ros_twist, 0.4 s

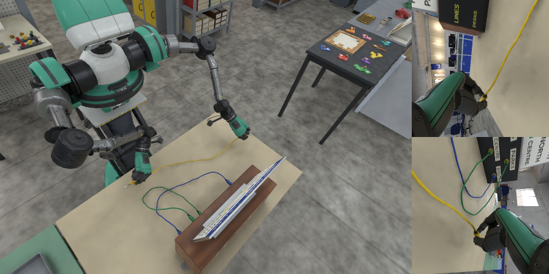R 349 -146 58, -11 -64 -76, 99 -17 0, 2, tips 15 34 125, 16 58 126, 7 44 68, -10 40 60, -21 39 54. L 517 421 55, 24 58 -78, -93 37 -1, 3, tips 15 -33 124, 16 -57 126, 6 -44 66, -10 -40 59, -21 -39 54. Base. Camera 843 -329 991, -38 49 -78, 71 70 9

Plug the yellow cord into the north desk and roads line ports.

right_twist: {linear: {x: 0.051, y: -0.004, z: 0.134}, angular: {x: 0.01, y: 0.00, z: 0.70}}
right_gripper: {position: 0.000}
right_thumb: {thumb_x: 0.000, thumb_y: 0.000, thumb_z: 0.000}
right_index: {index_x: -0.002, index_y: 0.000, index_z: 0.000}
right_middle: {middle_x: 0.000, middle_y: 0.000, middle_z: -0.006}
right_ring: {ring_x: 0.000, ring_y: 0.002, ring_z: 0.000}
right_little: {little_x: -0.001, little_y: 0.003, little_z: -0.003}
left_twist: {linear: {x: 0.019, y: -0.123, z: 0.140}, angular: {x: 0.01, y: -0.01, z: -0.62}}
left_gripper: {position: 0.000}
left_thumb: {thumb_x: 0.000, thumb_y: 0.000, thumb_z: 0.000}
left_index: {index_x: 0.000, index_y: 0.000, index_z: 0.000}
left_middle: {middle_x: 0.000, middle_y: 0.000, middle_z: 0.000}
left_ring: {ring_x: 0.000, ring_y: -0.005, ring_z: -0.003}
left_little: {little_x: -0.001, little_y: -0.003, little_z: -0.002}
cmd_vel: {linear: {x: 0.000, y: 0.000}, angular: {z: 0.000}}
